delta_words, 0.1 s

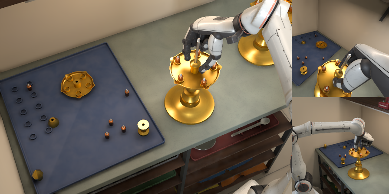R 148 950 793, -23 96 -17, -67 -3 74, 24, tips 22 35 177, 22 97 178, 9 63 93, -14 59 83, -32 59 76. Base. Camera 1182, 0 82 57, 100 1 0

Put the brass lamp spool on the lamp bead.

R right 1 up 2 open 1t500499500i500502500m500499509r500496506l501498505 B500500500
